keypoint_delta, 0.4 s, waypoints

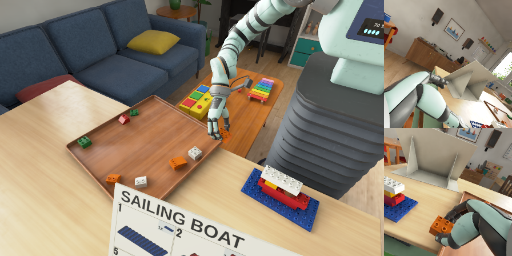R 98 468 453, 32 90 -29, -66 0 -75, 26, tips 13 20 104, 17 59 105, 3 59 105. L 562 397 113, -89 16 43, 43 -5 90, 81, tips 13 10 103, 18 -89 104, 3 -89 105. Base. Camera 549, 0 70 71, 100 0 0

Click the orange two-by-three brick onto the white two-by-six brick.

R598454380495499495518499515t502528490i500481494m500490497 L500500500500500499500500499 B500500500
